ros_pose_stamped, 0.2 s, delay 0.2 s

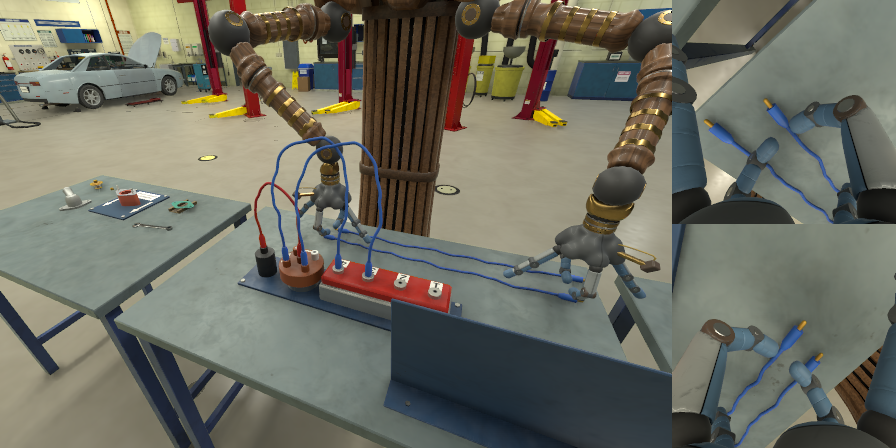R 500 -89 40, 0 0 -100, -97 23 0, 26, tips 0 -23 163, 146 0 157, 0 23 163, -145 0 159. L 544 592 42, 0 0 -100, 99 12 0, 26, tips 0 23 163, 143 0 160, 0 -23 163, -145 0 159. Base. Camera 1316 283 592, -79 -34 -51, -39 92 -2
right_pose: {position: {x: 0.4999, y: -0.0888, z: 0.0405}, orientation: {x: 0.619, y: -0.785, z: 0.002, w: 0.001}}
right_gripper: {position: 0.0265}
right_thumb: {thumb_x: 0.0000, thumb_y: -0.0229, thumb_z: 0.1627}
right_index: {index_x: 0.1457, index_y: -0.0001, index_z: 0.1571}
right_middle: {middle_x: 0.0004, middle_y: 0.0232, middle_z: 0.1633}
right_ring: {ring_x: -0.1448, ring_y: 0.0004, ring_z: 0.1586}
left_pose: {position: {x: 0.5441, y: 0.5922, z: 0.0422}, orientation: {x: -0.665, y: -0.747, z: 0.001, w: 0.002}}
left_gripper: {position: 0.0264}
left_thumb: {thumb_x: 0.0000, thumb_y: 0.0228, thumb_z: 0.1626}
left_index: {index_x: 0.1432, index_y: 0.0001, index_z: 0.1601}
left_middle: {middle_x: 0.0002, middle_y: -0.0232, middle_z: 0.1628}
left_ring: {ring_x: -0.1448, ring_y: -0.0004, ring_z: 0.1587}
base: {forward: 0.0000, left: 0.0000, turn_left: 0.000}

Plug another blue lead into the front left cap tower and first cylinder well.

right_pose: {position: {x: 0.4989, y: -0.0964, z: 0.0164}, orientation: {x: 0.619, y: -0.785, z: -0.002, w: 0.001}}
right_gripper: {position: 0.0264}
right_thumb: {thumb_x: 0.0000, thumb_y: -0.0227, thumb_z: 0.1634}
right_middle: {middle_x: -0.0001, middle_y: 0.0238, middle_z: 0.1634}
right_ring: {ring_x: -0.1475, ring_y: 0.0004, ring_z: 0.1560}
left_pose: {position: {x: 0.5417, y: 0.5969, z: 0.0189}, orientation: {x: -0.665, y: -0.747, z: 0.001, w: 0.002}}
left_gripper: {position: 0.0262}
left_index: {index_x: 0.1470, index_y: 0.0001, index_z: 0.1563}
left_middle: {middle_x: 0.0003, middle_y: -0.0234, middle_z: 0.1630}
left_ring: {ring_x: -0.1481, ring_y: -0.0003, ring_z: 0.1554}
base: {forward: 0.0001, left: 0.0000, turn_left: 0.000}
